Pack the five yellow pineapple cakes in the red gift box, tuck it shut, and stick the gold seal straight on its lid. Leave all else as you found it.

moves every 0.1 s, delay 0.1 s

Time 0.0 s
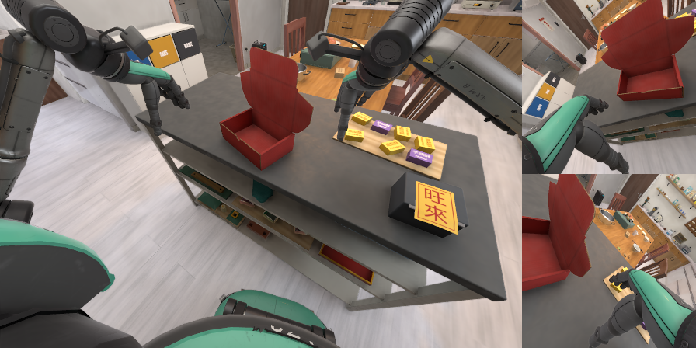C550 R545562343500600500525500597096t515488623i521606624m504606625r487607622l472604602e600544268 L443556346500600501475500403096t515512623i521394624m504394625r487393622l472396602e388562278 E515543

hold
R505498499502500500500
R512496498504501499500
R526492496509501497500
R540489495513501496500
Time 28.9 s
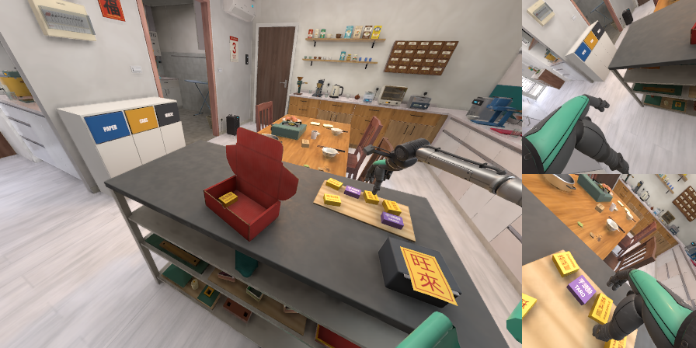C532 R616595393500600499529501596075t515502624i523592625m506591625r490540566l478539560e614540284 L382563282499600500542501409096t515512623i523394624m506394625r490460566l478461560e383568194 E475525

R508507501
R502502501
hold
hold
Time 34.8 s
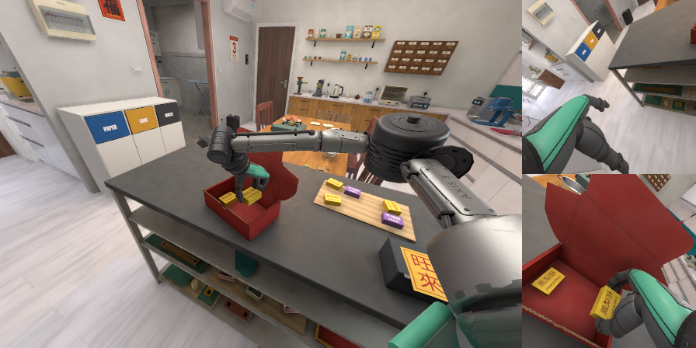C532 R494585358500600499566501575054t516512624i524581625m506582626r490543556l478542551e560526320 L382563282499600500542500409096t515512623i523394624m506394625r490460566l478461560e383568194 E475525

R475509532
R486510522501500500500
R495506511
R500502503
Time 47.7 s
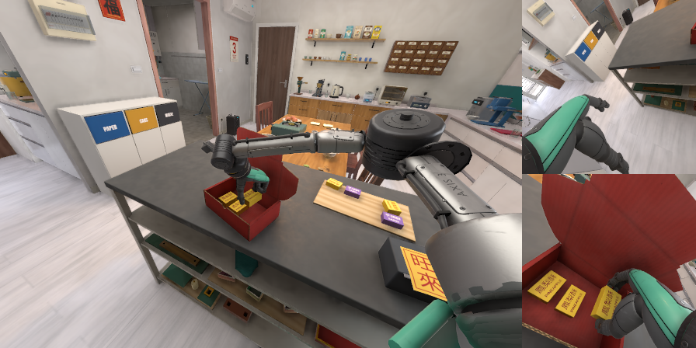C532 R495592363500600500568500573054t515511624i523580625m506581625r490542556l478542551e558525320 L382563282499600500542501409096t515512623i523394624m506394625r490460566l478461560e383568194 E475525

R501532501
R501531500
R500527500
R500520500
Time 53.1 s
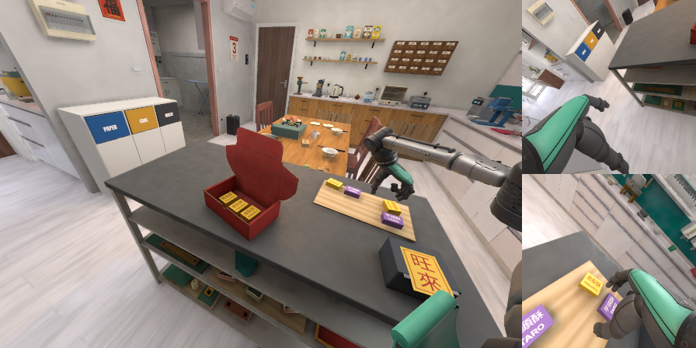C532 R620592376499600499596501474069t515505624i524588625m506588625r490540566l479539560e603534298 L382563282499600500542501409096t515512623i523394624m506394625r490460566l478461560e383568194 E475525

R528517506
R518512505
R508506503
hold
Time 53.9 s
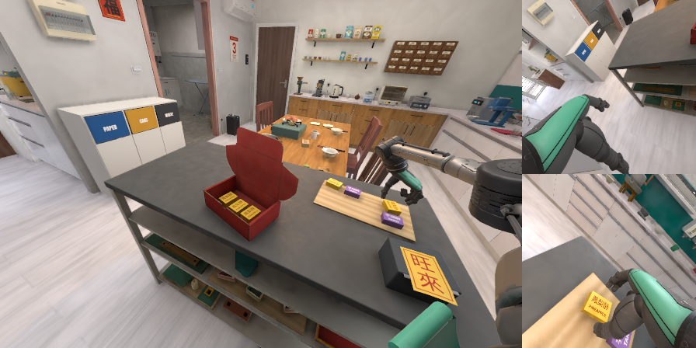C532 R633599379500600500596500472069t515505624i524588625m506588625r490540566l479539560e600536302 L382563282499600500542500409096t515512623i523394624m506394625r490460566l478461560e383568194 E475525

R501515500t500508500i500496500m500496500r500501499l500500498
R501516500500499500500t500501500i500499500m500499500r500500501l501500500
R501516500t500504500i500497500m500497500r500501500l501500500
R500515500t500499500i500499500r500500501l500500501
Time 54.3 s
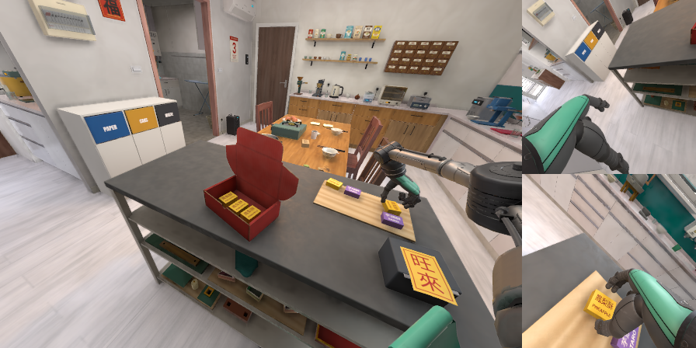C532 R633604379500600500596500473061t515510624i524585625m506586625r490540565l478539559e599538303 L382563282499600500542500409096t515512623i523394624m506394625r490460566l478461560e383568194 E475525

R500512500i500499500m500499500
R500508500t500499500
hold
hold
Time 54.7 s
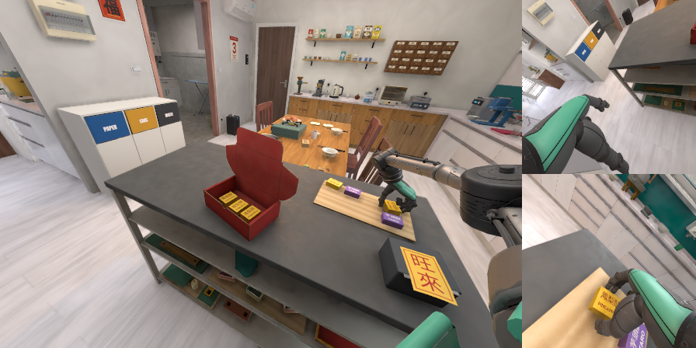C532 R633610379500600500596500473059t515510624i524584625m506584625r490540566l478539560e598539304 L382563282499600500542500409096t515512623i523394624m506394625r490460566l478461560e383568194 E475525

hold
Rt500506500i500494500m500494500
Rt500511500i500489500m500489500
Rt500512500i500488500m500488500
Rt500507500i500497500m500493500
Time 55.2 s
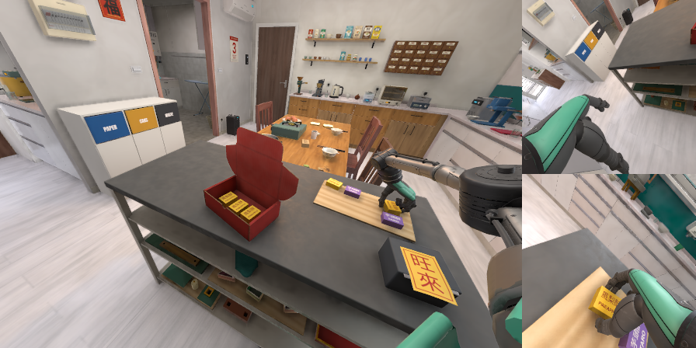C532 R633610379500600500596500473054t515512624i524581625m506581625r490540566l478539560e598539304 L382563282499600500542500409096t515512623i523394624m506394625r490460566l478461560e383568194 E475525

Rt500503500i500500499m500500499r500500499l501500499
Rt500507499i500498500m500499499r500500497l501500497
Rt501510498i499496499m500497498
Rm500496499r500500497l501500497
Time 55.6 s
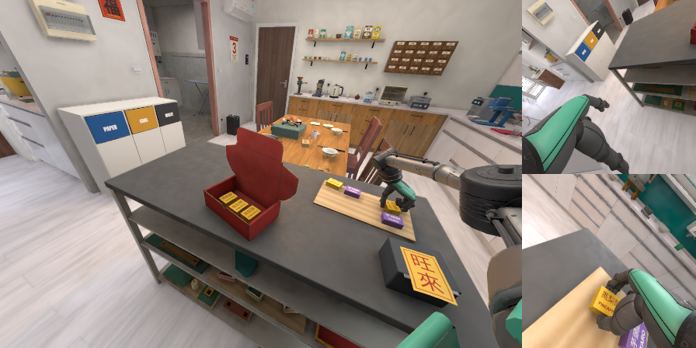C532 R633610379499600500596500473042t515518625i524575625m506575625r490540565l479539559e598539304 L382563282499600500542500409096t515512623i523394624m506394625r490460566l478461560e383568194 E475525

R501496500t501511498i499493499m500493499r500500497l501500497
R501489500
R499477500r500500497l500500498
R496466498500499500500r500500497l500500498
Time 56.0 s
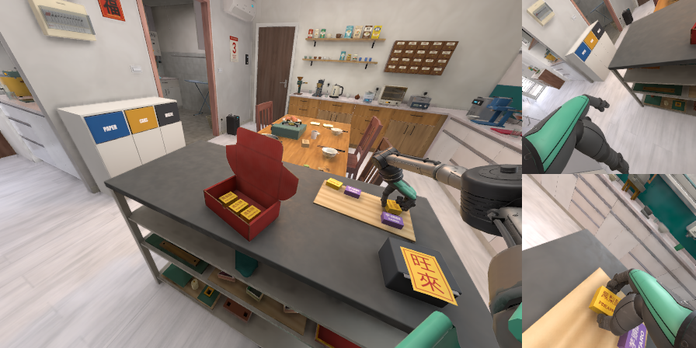C532 R633608379500600500596500473039t515520624i523574625m506574625r490540561l479539555e598539303 L382563282499600500542500409096t515512623i523394624m506394625r490460566l478461560e383568194 E475525

R489462495500498500500
R479467490500497500500r500501498l500501498
R467477485500495500500
R455486480500493500500
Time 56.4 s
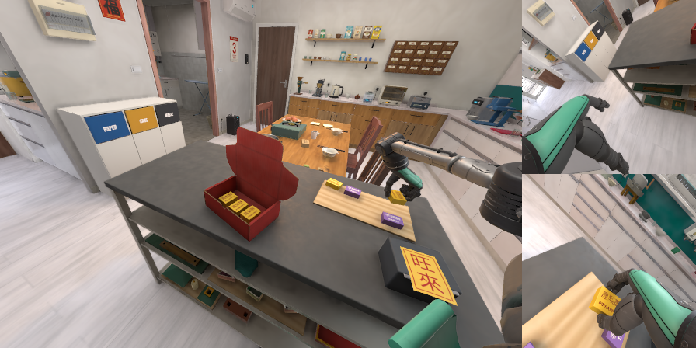C532 R629594378500600500597500475039t515520624i523573625m506573625r490540558l479539553e604535298 L382563282499600500542500409096t515512623i523394624m506394625r490460566l478461560e383568194 E475525

R448492478499492500500t500511498r499501499l500501499
R445494476499492500500
R444495476499492500500
R444495475499492501500r500501499l500501499
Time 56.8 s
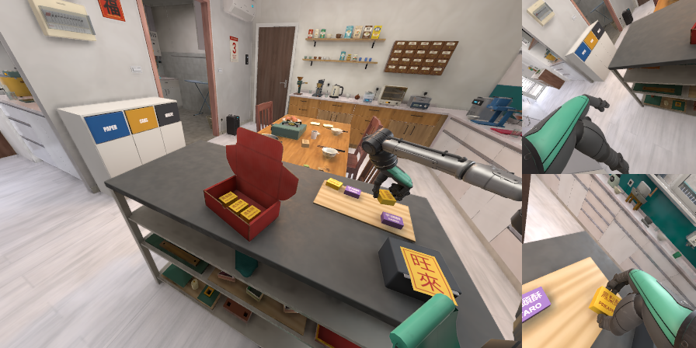C532 R612590370500600500599500484039t515520624i523573625m506573625r490541557l479541552e610537291 L382563282499600500542500409096t515512623i523394624m506394625r490460566l478461560e382568194 E475525

R444496476499491501500
R444496475499491501500
R444496475499490502500
R444496475500488502500e495494508
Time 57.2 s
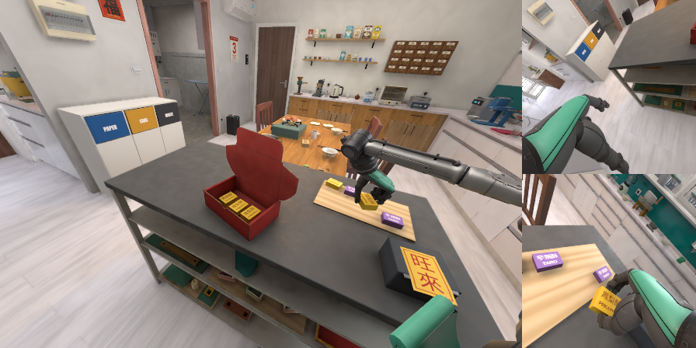C532 R587588359500600501600500498039t515520624i523573625m506573625r490542556l478542551e610537290 L382563282499600500542500409096t515512623i523394624m506394625r490460566l478461560e383568194 E475525

R445497475500487503500e494493509
R445497475499485504500e492492511
R445498474499484505500e492494511
R445498474499482506500e490493512
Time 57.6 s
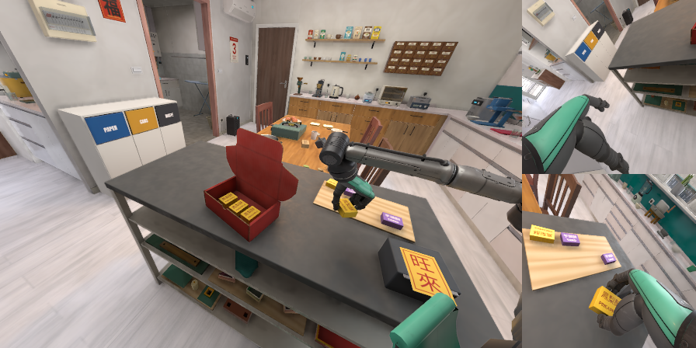C532 R564587349497600501599503516039t515520624i523573625m506573625r490542556l478542551e608535293 L382563282499600500542500409096t515512623i523394624m506394625r490460566l478461560e383568194 E475525

R445498476500481507500e488492514
R446498478500481506500e485489515
R447499483499482505500e480487519
R448499492499483504500e475487522
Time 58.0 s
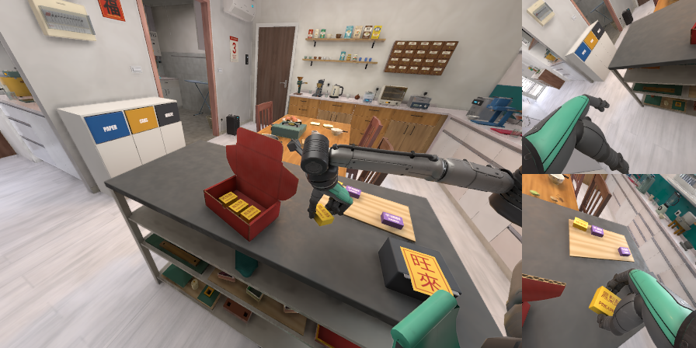C532 R542585339490599500591509540039t515520624i523573625m506573625r490542556l478542551e603531298 L382563282499600500542500409096t515512623i523394624m506394625r490460566l478461560e383568194 E475525

R449500502500485503500e468487524
R450500512500487501500
R452499521501489499500
R454499530501491498500
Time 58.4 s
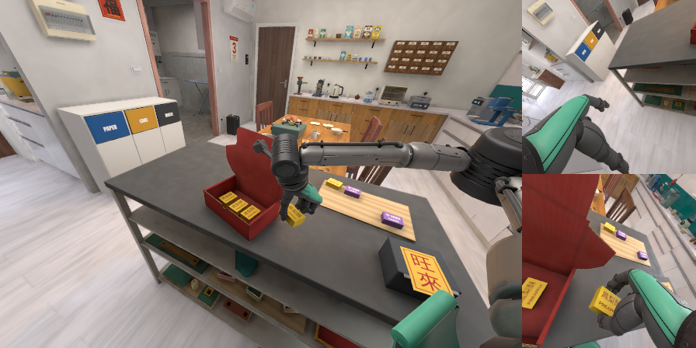C532 R522585339487599497580512558039t515520624i523573625m506573625r490542556l478542551e590526308 L382563282499600500542500409096t515512623i523394624m506394625r490460566l478461560e383568194 E475525

R455499537502493497500
R456500541502493496500e448493517
R456500542502493495500e446494513
R456500542502494495500e445498510
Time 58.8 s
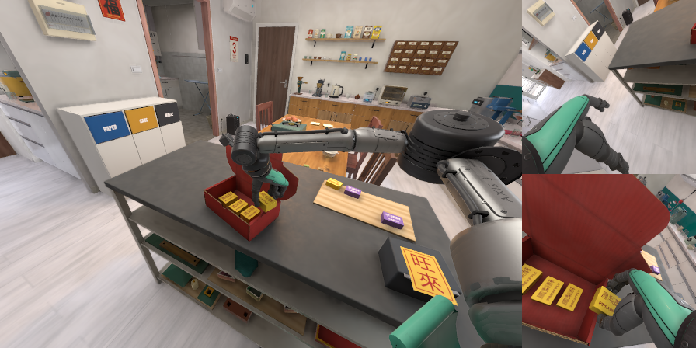C532 R503585353492600498574507567039t515520624i523573625m506573625r490542556l478542551e571523317 L382563282499600500542501409096t515512623i523394624m506394625r490460566l478461560e382568194 E475525

R457501541502494496500e446504507
R460504540502495497500e449507503
R467505536502497498500
R477508527
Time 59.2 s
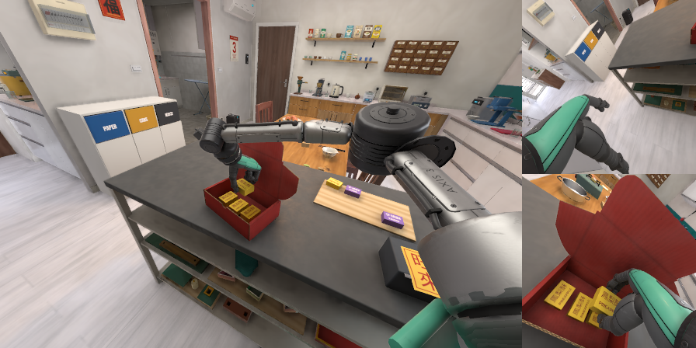C532 R486585369499600499568502573039t515520624i523573625m506573625r490542556l478542551e549523320 L382563281499600500542500409096t515512623i523394624m506394625r490460566l478461560e383568194 E475525

R488507517501499500500
R496503508
R500501502
hold
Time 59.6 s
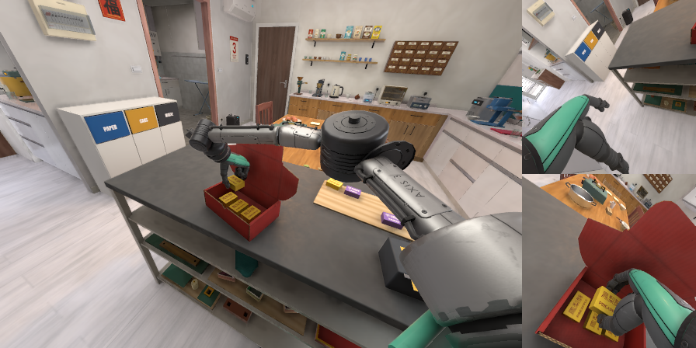C532 R480587378500600499567500575039t515520624i523573625m506573625r490542556l478542551e538527320 L382563282499600500542500409096t515512623i523394624m506394625r490460566l478461560e383568194 E475525

hold
R498508502
R495517504
R495527503
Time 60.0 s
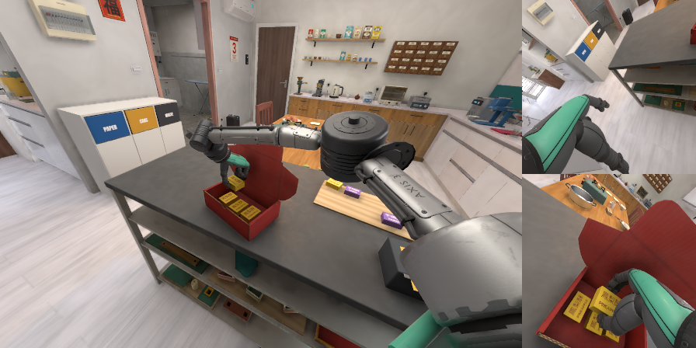C532 R479588378500600500567500575039t515520624i523573625m506573625r490542556l478542551e538527320 L382563282499600500542501409096t515512623i523394624m506394625r490460566l478461560e383568194 E475525

R496531502
R499529501
R500523500e496509500
R500516499e496505500
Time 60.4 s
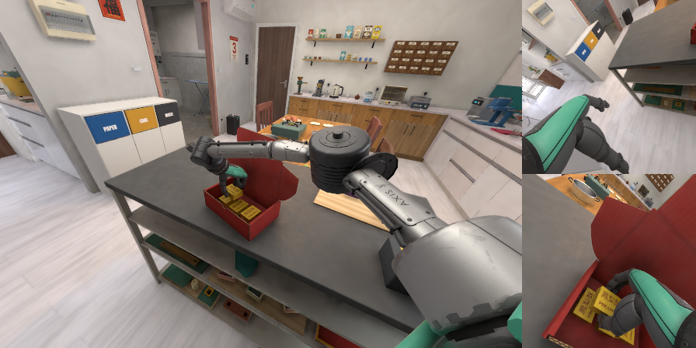C532 R478600379500600500567500575039t515520624i523573625m506573625r490542556l478542551e535534320 L382563282500600500542500409096t515512623i523394624m506394625r490460566l478461560e383568194 E475525

R500510499
hold
hold
hold
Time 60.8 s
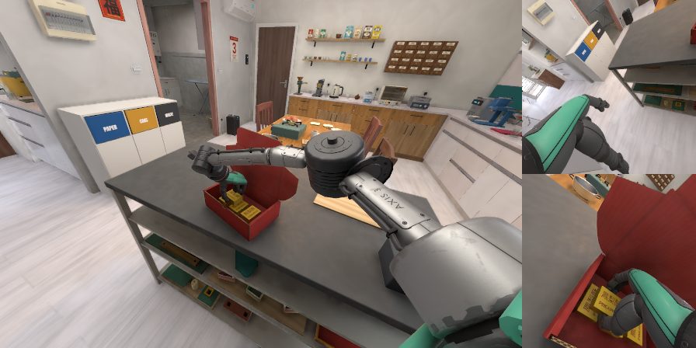C532 R478605379500600500567500575039t515520624i523573625m506573625r490542556l478542551e534535320 L382563282499600500542500409096t515512623i523394624m506394625r490460566l478461560e383568194 E475525

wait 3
R500499500
hold
hold
Rt500508499i500496499m500496499r500501500
Rt500503500i500499500m500499500
Rt500499500i500501500m500501500r500499500
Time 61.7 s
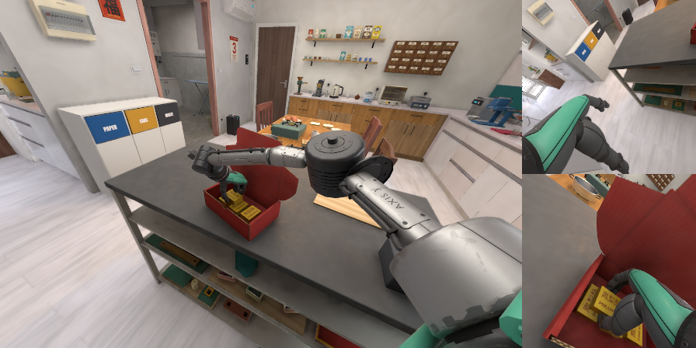C532 R478605379500600500567500575039t515519624i523573625m506573625r490543556l478542551e534535320 L382563282499600500542500409096t515512623i523394624m506394625r490460566l478461560e383568194 E475525

Rt500499500m500501500r500499500
Rt500499500i500502500m500502500
Rt500498500i500503500m500502500
Rt500495500i500506500m500506500r500500501l500499501
Rt500493500i500507500m500508500r500498503l501497503
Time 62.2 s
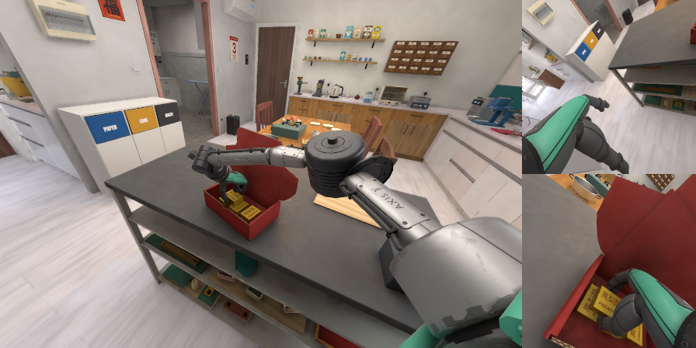C532 R478605379500600500567500575044t515517624i524576625m506576626r490542556l478542551e534535320 L382563282499600500542500409096t515512623i523394624m506394625r490460566l478461560e383568194 E475525

Ri500506500r500499506l500499504
Rl500499503
Rr500500503l501500505
Rr500500502l501499504
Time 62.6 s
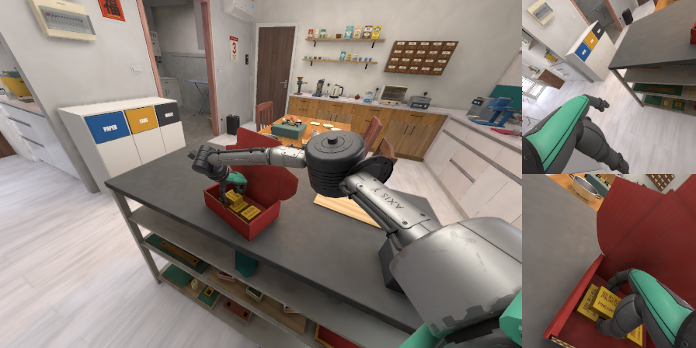C532 R478605379500600500567500575058t515511624i524583625m506584626r490540561l478540554e534535320 L382563282499600500542500409096t515512623i523394624m506394625r490460566l478461560e383568194 E475525

Rr500500502l501500504
R500499500r500500502l500500502
R500496500r500500502
R500485499r500500502
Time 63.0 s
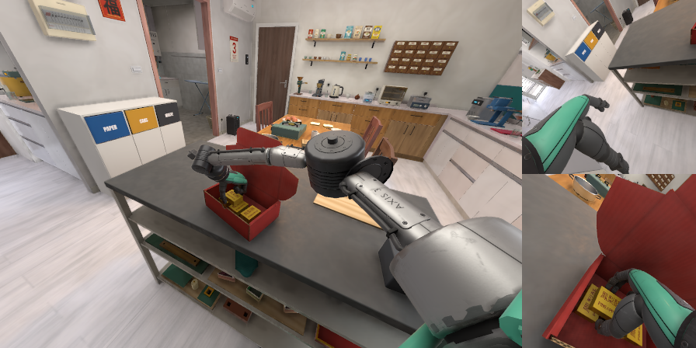C532 R478605379500600500567500575059t515510624i524583625m506584626r490540564l479539559e534535320 L382563282499600500542500409096t515512623i523394624m506394625r490460566l478461560e383568194 E475525

R501473498
R504464495500499501500
R508461489499499502500e519477501
R518468480499500503500
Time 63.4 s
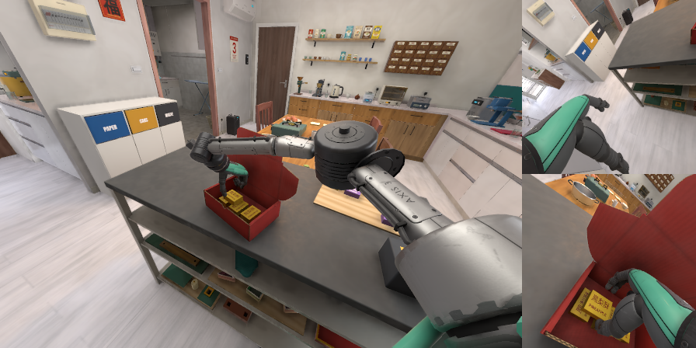C532 R479594377499600500566501575059t515510624i524583625m506584626r490540566l479539559e537531320 L382563282500600500542500409096t515512623i523394624m506394625r490460566l478461560e383568194 E475525

R527479471499500505500
R535490462498500507500
R540495457497500508500e563494494
R543498455497500508500e563497489
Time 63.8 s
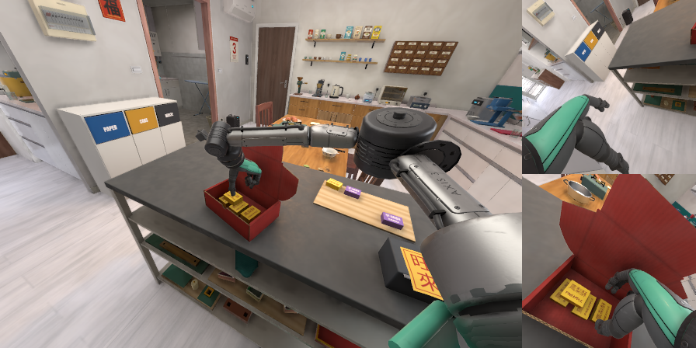C532 R489586365491600499566507575059t515510624i524583625m506584626r490540566l479539559e555524320 L382563282500600500542500409096t515512623i523394624m506394625r490460566l478461560e383568194 E475525

R543499455497500508500e563502484
R542499458498500508500e560507480
R541498462498500507500e555509474
R541499471498500506500e551511472
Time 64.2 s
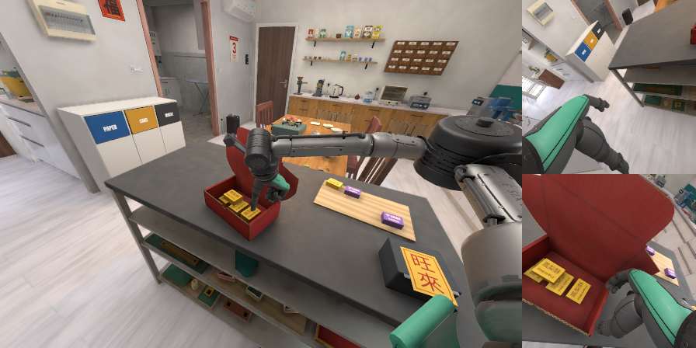C532 R506585347479598497564516575059t515510624i524583625m506584626r490540566l479539559e580525314 L382563282500600500542500409096t515512623i523394624m506394625r490460566l478461560e383568194 E475525

R541500481497500504500
R540501493498500502500
R539500502499500501500
R538500513
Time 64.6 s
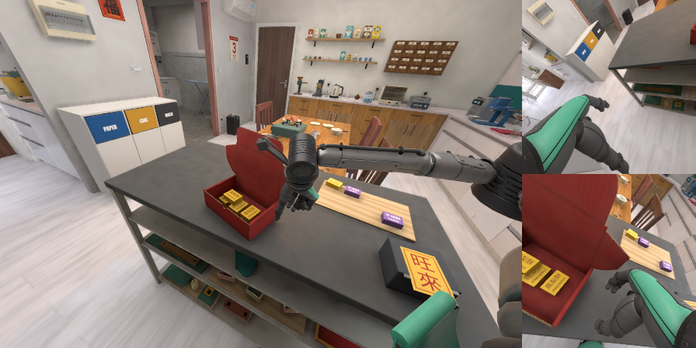C532 R522585341474596494563521575059t515510624i524583625m506584626r490540566l479539559e599530302 L382563282500600500542500409096t515512623i523394624m506394625r490460566l478461560e383568194 E475525

R537500523500501498500
R537501533500501496500
R536501541500501495500
R536501546501501495500
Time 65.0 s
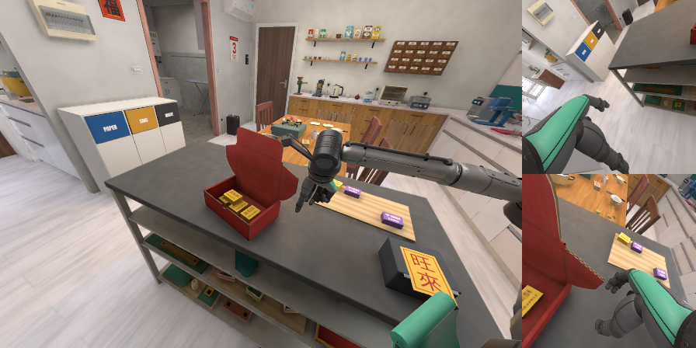C532 R537585351476597494564520574059t515510624i524583625m506584626r490540566l479539559e608534294 L382563282500600500542501409096t515512623i523394624m506394625r490460566l478461560e383568194 E475525

R536500548501501495500
R536500548502501495500e495496507
R535500548502501494500e492494510
R535500548502501494500e490494511
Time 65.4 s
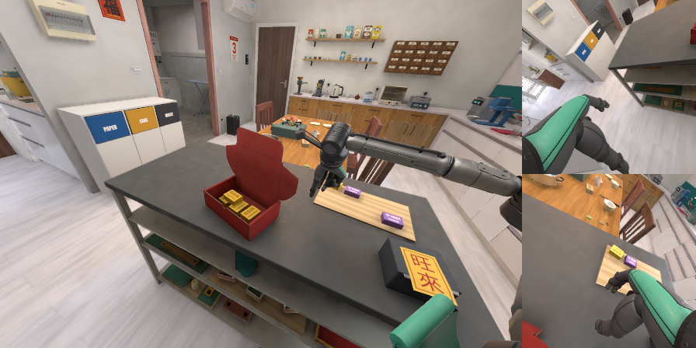C532 R552586371483598496566515574059t515510624i524583625m506584626r490540566l479539559e607535294 L382563282499600500542500409096t515512623i523394624m506394625r490460566l478461560e383568194 E475525

R535501548502501494500e488495513
R535500549502501495500
R535501549502501494500
R535500549502501494500
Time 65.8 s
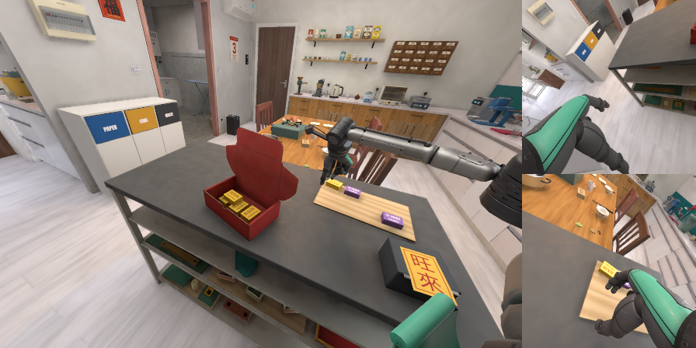C532 R567586390490599497568509573059t515510624i524583625m506584626r490540566l479539559e602532299 L382563282499600500542501409096t515512623i523394624m506394625r490460566l478461560e383568194 E475525

R534501548502501495500
R533505544502501495500
R530510538502501496500
R525519528502500497500
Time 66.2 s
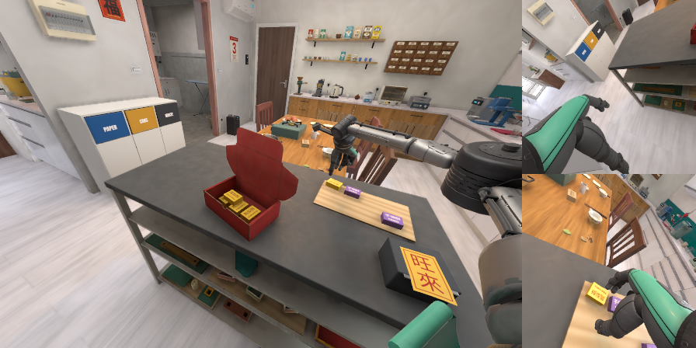C532 R582587409497600498569503572059t515510624i524584625m506584626r490540566l479539559e592532308 L382563282499600500542501409096t515512623i523394624m506394625r490460566l478461560e383568194 E475525

R519527518502500498500e482508511
R513527510e488509507
R508519505
R503510502
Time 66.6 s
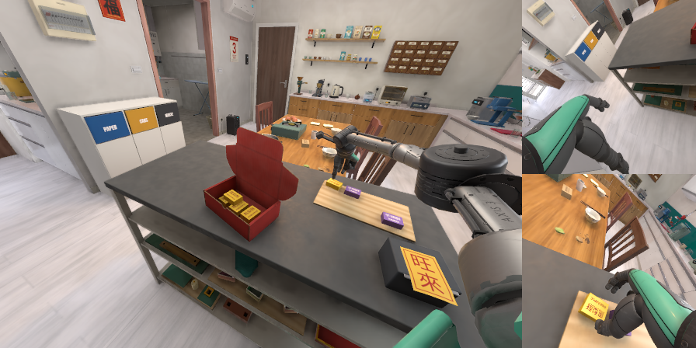C532 R589597416499600499569501572059t515510624i524584625m506584626r490540566l479539559e584536313 L382563282499600500542500409096t515512623i523394624m506394625r490460566l478461560e383568194 E475525

hold
R499500500
hold
R500501500
R499505500
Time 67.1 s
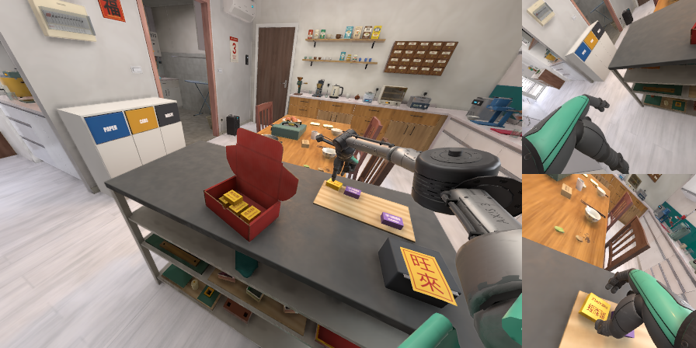C532 R590599416499600500569500572059t515510624i524584625m506584626r490540566l479539559e583537314 L382563282499600500542500409096t515512623i523394624m506394625r490460566l478461560e383568194 E475525

R498510500
R498514500
R498517500
R499517499
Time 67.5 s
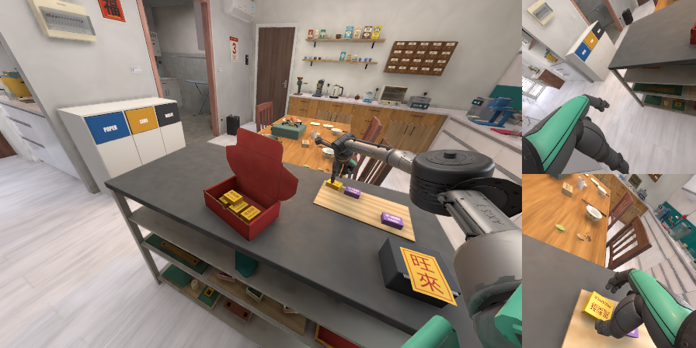C532 R589602416499600500569500572059t515510624i524584625m506584626r490540566l479539559e583539314 L382563282499600500542500409096t515512623i523394624m506394625r490460566l478461560e383568194 E475525

R499516500
R500512500
R500508500
R501504499
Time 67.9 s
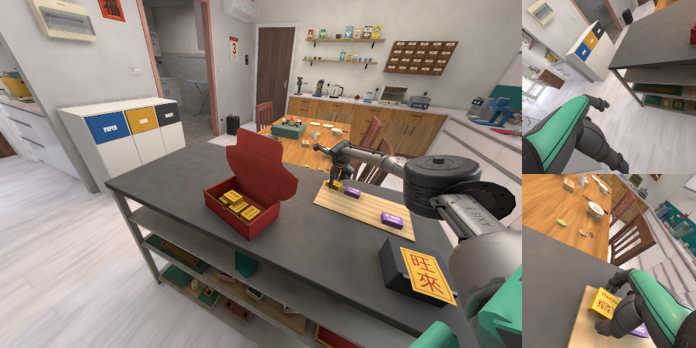C532 R589608416499600500569501572059t515510624i524584625m506584626r490540566l479539559e581542315 L382563282499600500542500409096t515512623i523394624m506394625r490460566l478461560e383568194 E475525

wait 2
R500500500
Rt500503500i500497500m500497500
Rt500508500i500491500m500491500
Rt500512500i500488500m500488500
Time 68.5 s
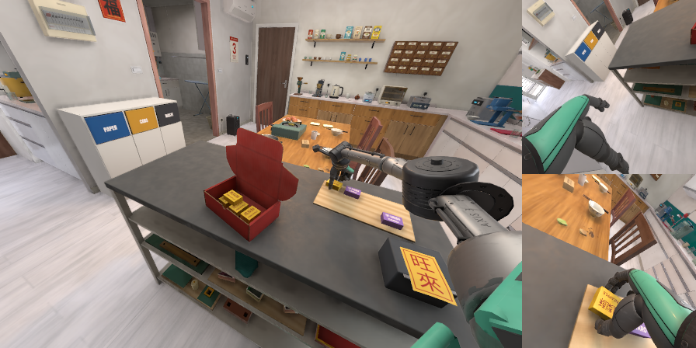C532 R589610416499600500569501572058t515510624i524583625m506583626r490540566l479539559e581542315 L382563282499600500542500409096t515512623i523394624m506394625r490460566l478461560e383568194 E475525

Rt500511500i500489500m500499500
Rt500498500i500495500
Rt500501500i500499500m500496499
Rt501506499i499497499m500493499r500500498l500500499
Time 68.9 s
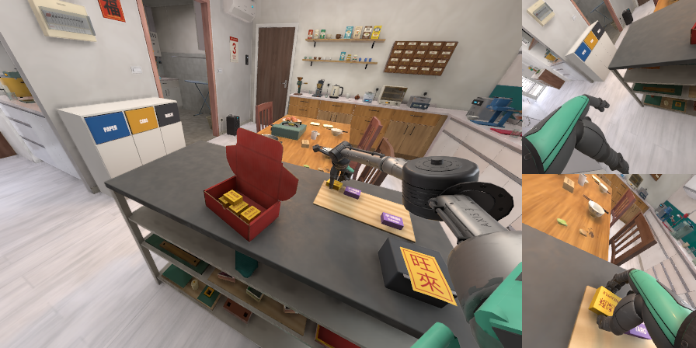C532 R589610416499600500569501572044t515518625i524573626m506580626r490540566l479539559e581542315 L382563282499600500542500409096t515512623i523394624m506394625r490460566l478461560e383568194 E475525

Rt502512498i499496499m500492498r500500497l501500497
R500499500t501512498
R500493500t501511498i500492499m499492498r500500497l501501497
R500483500r500500497l501500498
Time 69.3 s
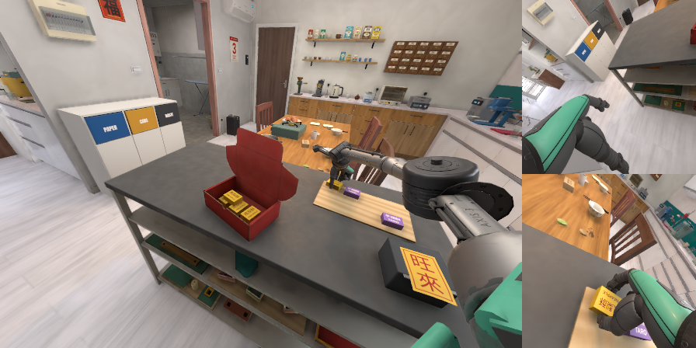C532 R589610416499600500569501572041t515520624i523574625m507576625r490540563l479539557e581542315 L382563282499600500542500409096t515512623i523394624m506394625r490460566l478461560e383568194 E475525

R500469499i499491498m500496499l500500498
R498460498m500497500r500500497l500500498
R494459493500500501500e513480493
R489465486t501511499r500501497l500501498
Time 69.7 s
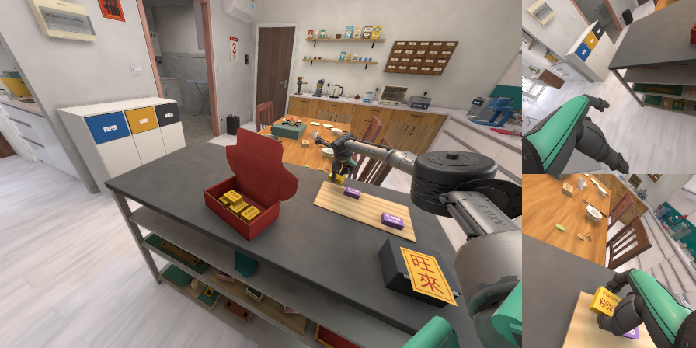C532 R588599416499600500569500572039t515519624i524572625m506574625r490540560l479539554e584538313 L382563282499600500542500409096t515512623i523394624m506394625r490460566l478461560e383568194 E475525

R482474477499500502500
R476482469499500504500
R471490461499499505500i500493499r499501498l500501499
R467495456498499505500
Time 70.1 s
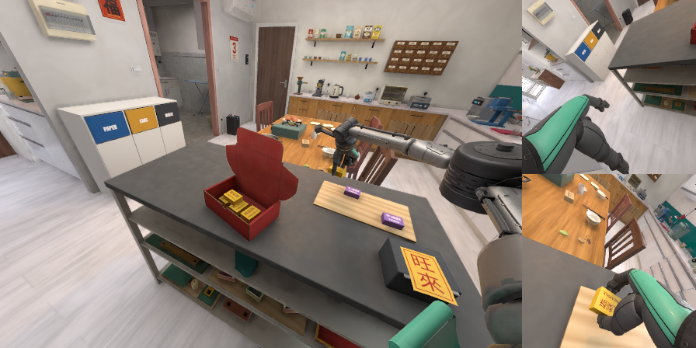C532 R582588407497600500569502572039t514519625i523572625m506574625r490541558l479540552e593532307 L382563282500600500542500409096t515512623i523394624m506394625r490460566l478461560e383568194 E475525

R464498453498499505500
R463499453498499505500
R463499453498499506500t501511498r500502499l500501499
R463498453498499506500
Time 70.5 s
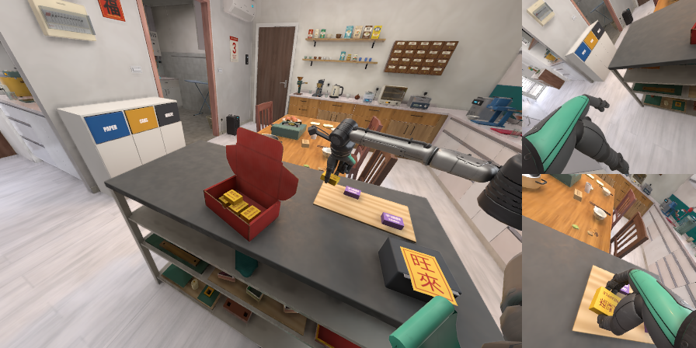C532 R568586389490600499568508573039t514519625i524572625m506574625r490542556l478541552e603533299 L382563282500600500542500409096t515512623i523394624m506394625r490460566l478461560e383568194 E475525

R463498453498499506500
R463499453498499506500
R464499453498499505500e506500494
R464499453498499505500e504499496
